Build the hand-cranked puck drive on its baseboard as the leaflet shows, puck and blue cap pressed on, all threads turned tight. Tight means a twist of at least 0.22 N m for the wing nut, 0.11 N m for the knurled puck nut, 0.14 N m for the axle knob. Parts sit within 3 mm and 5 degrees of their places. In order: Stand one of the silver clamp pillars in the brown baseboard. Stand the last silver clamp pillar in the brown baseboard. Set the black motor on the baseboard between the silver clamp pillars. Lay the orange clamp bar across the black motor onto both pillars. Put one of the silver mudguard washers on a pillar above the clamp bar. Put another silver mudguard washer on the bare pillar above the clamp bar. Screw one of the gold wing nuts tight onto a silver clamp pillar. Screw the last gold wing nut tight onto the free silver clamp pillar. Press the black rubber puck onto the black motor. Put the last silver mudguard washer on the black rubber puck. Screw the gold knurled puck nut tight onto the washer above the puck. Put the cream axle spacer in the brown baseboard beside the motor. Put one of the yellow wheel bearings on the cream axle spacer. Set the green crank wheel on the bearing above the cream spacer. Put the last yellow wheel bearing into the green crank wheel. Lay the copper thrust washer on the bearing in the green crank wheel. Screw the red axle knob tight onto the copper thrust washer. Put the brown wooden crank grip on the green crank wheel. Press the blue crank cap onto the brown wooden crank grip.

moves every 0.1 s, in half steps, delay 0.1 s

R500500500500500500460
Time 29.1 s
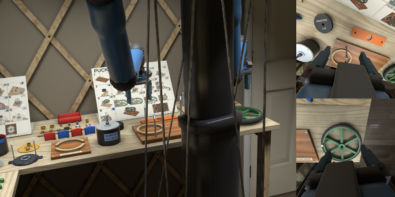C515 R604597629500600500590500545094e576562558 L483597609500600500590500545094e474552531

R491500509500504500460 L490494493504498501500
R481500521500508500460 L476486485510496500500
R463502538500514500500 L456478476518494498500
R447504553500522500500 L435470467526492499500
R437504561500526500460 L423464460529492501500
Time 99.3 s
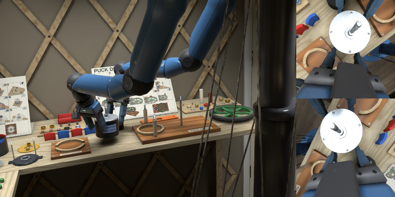C515 R455609581481593468416501554059e540546568 L441608558520593531585499448058e491546488

R480416466 L520418531
R479420468489496509507 L520422531
R480426469 L520428531
R482438467 L522440531
R483450466 L524454529
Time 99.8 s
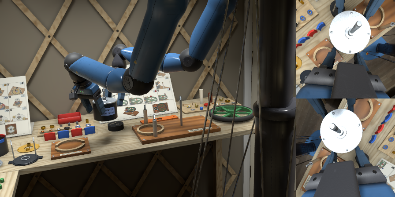C515 R455589581481593468416501555059e540545569 L441589558520593531586499448058e490546488

R484466467 L524470529
hold
R482486467
hold
hold
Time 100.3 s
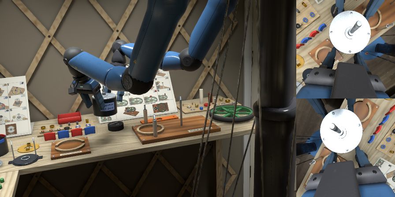C515 R455587581481593468416501554059e540545569 L441586558520593531586499448058e490546488

hold
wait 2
B499500499
B498499498
B496498497
B494496496
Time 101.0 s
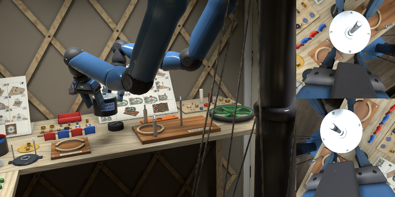C515 R456587581481593468416502555059e541545569 L442587559520593531585499448058e491546489

B493496494
B493496493
B492496493
B491495494
B491495493
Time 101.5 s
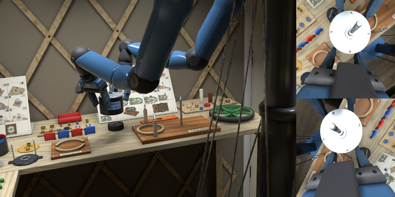C515 R464587584480593469418501557059e548545569 L449586561521593531584499446058e496546490

B492495493
B492495493
B492495494
B493496494
R482486467 B494497495
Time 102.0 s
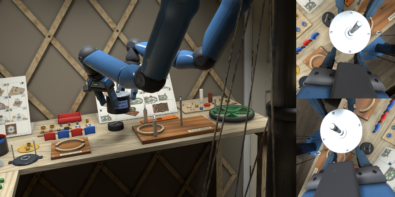C515 R471587586479593469419501559059e555545570 L456586564522593530583499444058e501546492

B495497496
B496498497
B497498498
hold
B499499499
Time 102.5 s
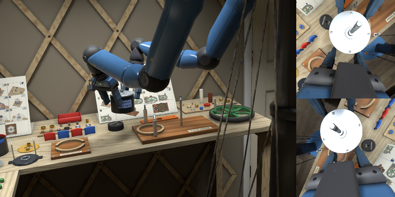C515 R474587587479593469420501560059e558545570 L459586565522593530582499443058e503546493

B499500498
B497499497
B496497497
B494496496
B493496494
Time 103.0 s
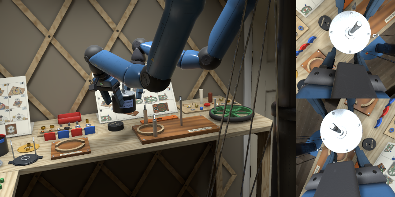C515 R477587588479593470421502561059e561545570 L461587566523593530581499442058e505546493

B492496493
B492495493
B492495494
B491495493
B491495493
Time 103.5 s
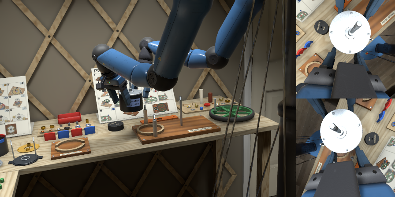C515 R484587590478593470422501563059e566545570 L468586569523593529580499440058e509546494

B492496493
B493496494
B493496494
B494496495
B495497496
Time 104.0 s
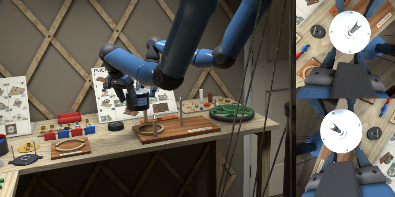C515 R492587592477593471424501565059e574545569 L475586571524593529578499438058e515546496

B496498497
hold
B499499499
B499499499
B497498497
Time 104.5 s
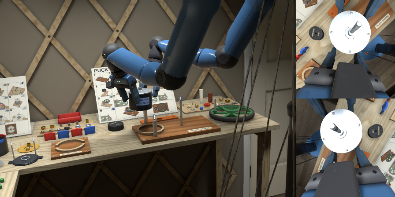C515 R494587592477593471424501565059e576545569 L477587572524593529578499437058e516546496

B494497495
B492496494
B492496494
B493496495
B495497496
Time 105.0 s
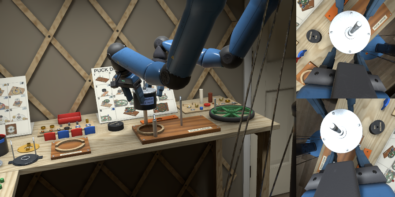C515 R501587593476593471425501567059e582545569 L483586573524593528577499436058e520546497

hold
hold
B500500500
R475492470 L526494526
R480496469 L530500526
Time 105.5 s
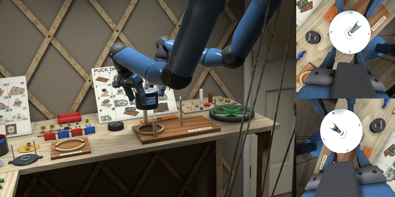C515 R501588594476593471426502567059e583545569 L483587574525593528577499436058e521546497

R485506470 L533510526
R485520470 L535522527
R482534470 L532536528
R479544471 L528546527510502493500
R478544469 L528546527
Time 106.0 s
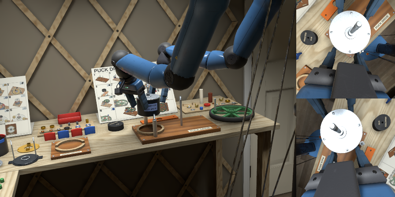C515 R502598594476593471426501567059e585546568 L485597574525593528576499436058e522546496

R478538469 L528540527
R478528469 L528530527
R478516469 L528518527
R478504469 L528506527
hold
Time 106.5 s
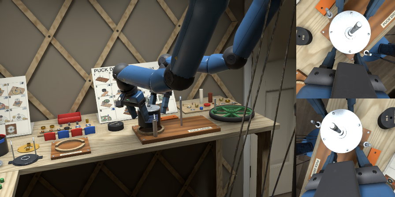C515 R503608594476593472426501567059e585546568 L485608574525593528577499436059e522546496

hold
hold
R478488469 L526492526
R479490468 L529494525
R480492469 L529494525
L528492527
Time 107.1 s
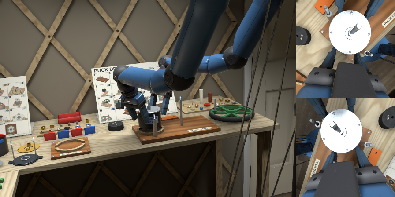C515 R503608594476593471426501567060e585546568 L485609573525593527577499436059e523546496

R476490471
L525488527
hold
hold
R478490469 L528488527
R479494471 L528490527
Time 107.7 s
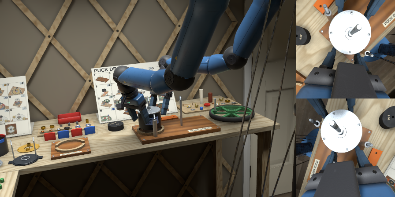C515 R503609594476593471425501567060e585546568 L485610573524593528577499436059e523546496

R479498471 L528494527
R476498471 L525496527
R476496471 L525496527
R476494471 L525494527
hold
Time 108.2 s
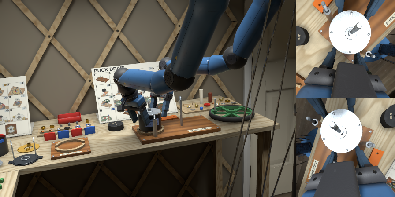C515 R503612594476593471426501567060e585546568 L485612573524593528577499436059e523546496

hold
hold
R476490471 L526490526
R476492471 L525494527
R476492471 L525496527
R476494471 L525494527
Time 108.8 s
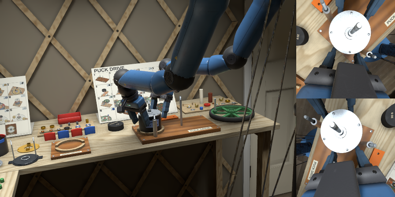C515 R503613594476593471426501567060e584546568 L485613573525593528577499436059e522546496

R476494471 L526494526
R478494469 L528492527
hold
hold
R476486471 L525488527
hold
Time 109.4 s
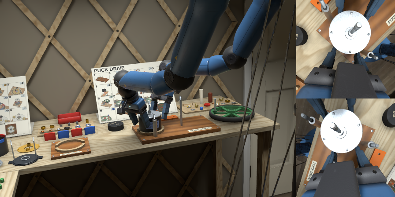C515 R503614594476593471426501567060e584546568 L485614573524593528577499436059e522546497

hold
R480486476 L521488522
R486486482 L516488516
R493486490 L510488510
R501488498 L504488501
R507488505 L496488492
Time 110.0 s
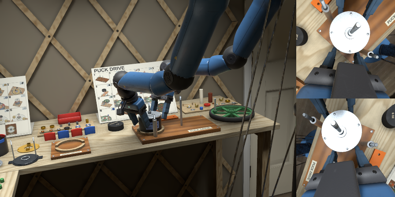C515 R503614594474591469425501566058e585546569 L485614573526592529576499435057e522546496

R512492511 L490492486
R511498508 L492498487
hold
hold
R499500502
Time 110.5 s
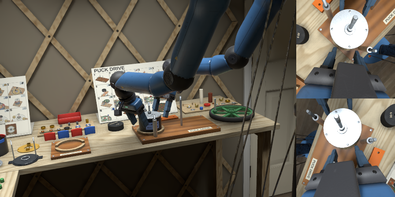C515 R505612595472590467424500566056e586546569 L484613571528591532576500435056e521546495

R500496500500500500506 L500496500
R502478501 L500478500
R502460501 L501458498
R505450503501502498500 L496444492502494501500
R512450511502504497500 L492440484503486502500
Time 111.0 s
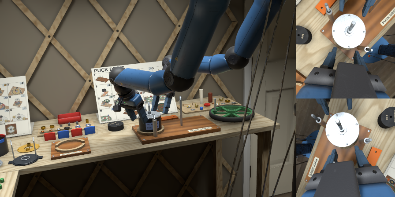C515 R505605596472591468425500566062e587547569 L483605571527591533577500436056e522547493

R526462529503514492500 L485444472505476506500
R542478544505522489500 L480452466507470507500
R551490553506526487500 L478458462508466506500
R556496557508528486500 L476460461508466506500
R556498559508530486500 L475462463510466507500
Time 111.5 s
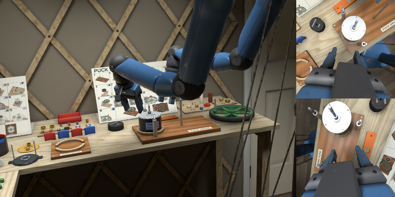C515 R516600608476595478440503580062e592548570 L478592562511589544591509460056e530552483

R556502559509530484500 L475462463510466507500
R554504558507530483500 L476462461510468507500
R554502558506530485500 L476464461511468508500
R557502558508530486500 L473464461513466506500
R557502558508530486500 L475464460513466506500
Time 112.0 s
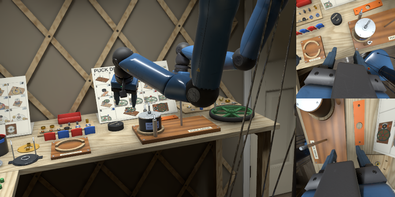C515 R532600624485598490466504594062e595549572 L471581551489584553598518493056e538555473

R557504558508530486500 L475464460513468506500
R556504557506530485500 L476464461513468506500
R553502553506528485500 L475464460514468508500
R549502549506526487500 L476464458514468508500
R535500537504518491500 L476464458515470506500
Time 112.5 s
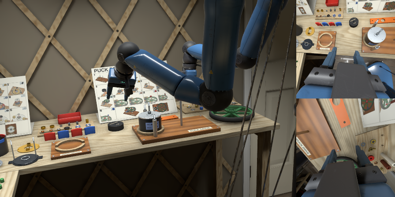C515 R547601639497600498493501600062e597548576 L464571540466575557594523526056e546556466

R521500522502510494500 L474464457517470507500
R512500511501506496500 L474462457516468509500
R507500505501504498500 L474462457516468509500
L474462457517470510500
L475462455517470510500
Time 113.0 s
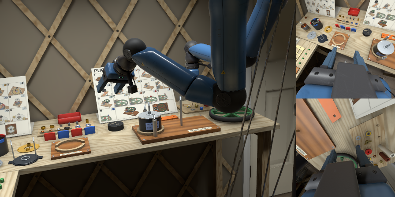C515 R550602643500600499500501600062e597547578 L457561528445563555580523555056e554556462

R500498500 L475464455519470508500
L475462455519472511500
L475460453519472511500
L475460453519472511500
L475460453521472512500
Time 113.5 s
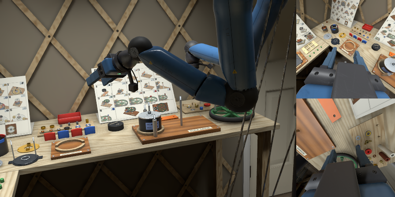C515 R550601643500600500499500600062e597547578 L450550515425547547560517578056e561555460

L475462453521474512500
L475460453520474514500
L476458451520474514500
L478460452520476514500
L480464456520478514500
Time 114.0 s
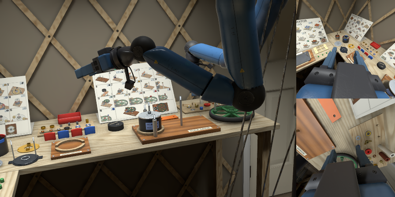C515 R550601643500600500499500600062e597547578 L443539502411529534537506593056e565555460

L484472467516482512500
L490480476509488509500
L495490487504494505500
L498496496
hold
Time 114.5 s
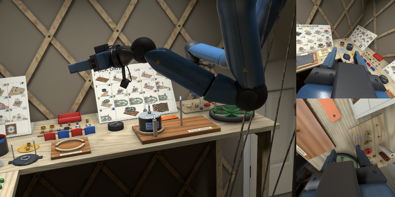C515 R550601643500600500499500600062e597547578 L440535496406520527528500596056e566555460

hold
B500500501
B498498509
B494494523
B490489540
B487486553
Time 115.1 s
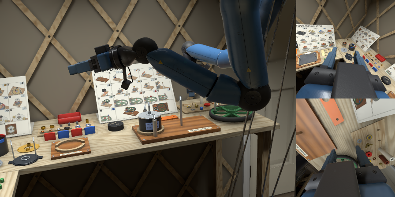C515 R543602639500600499493501600062e595547578 L443535486404521521521500598056e571555458

B485483561
B484482566
B484482566
B486484561
B488486552
